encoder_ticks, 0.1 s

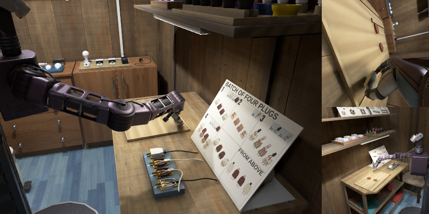R joints 63 42 -64 61 103 -52 -95, 639 -220 43, 50 -4 -86, 7 100 0, 29, tips 12 10 104, 12 67 106, 6 37 56, -8 34 50, -18 33 46. Torso joints 622. Base. Camera 19 -1019 587, 50 76 -42, 83 -56 -2
2763,2527,1320,2740,3223,1460,971,29,12,10,104,12,67,106,6,37,56,-8,34,50,-18,33,46,622,0,0,2048

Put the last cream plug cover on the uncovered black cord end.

2776,2549,1322,2772,3218,1449,1012,14,13,17,104,12,60,105,6,37,56,-8,34,50,-18,34,46,622,0,0,2048
